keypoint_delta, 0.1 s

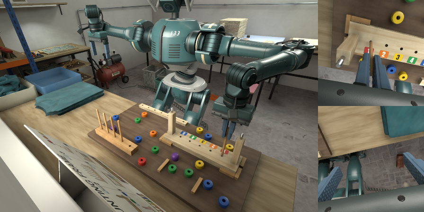R -330 248 968, 0 100 0, -79 0 61, 110. L 217 388 439, 0 100 0, -79 0 61, 7. Base. Camera 530, -1 52 85, 100 3 0

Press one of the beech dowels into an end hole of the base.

R500500500 L500506500505500496495500504 B500500500
